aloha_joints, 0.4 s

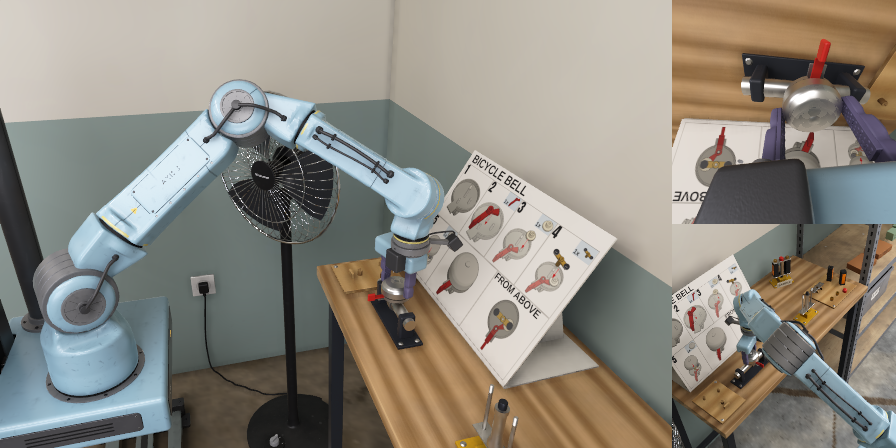R joints -19 47 -46 85 15 75 107, 629 -75 88, 0 0 -100, -31 95 0, 56. Torso joints 477. Camera 281 -826 642, 24 86 -45, 96 -27 1
[-0.333, 0.817, -0.803, 1.485, 0.261, 1.310, 1.862, 0.78, 0.477]

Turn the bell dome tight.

[-0.333, 0.818, -0.803, 1.487, 0.262, 1.307, 1.862, 1.00, 0.476]
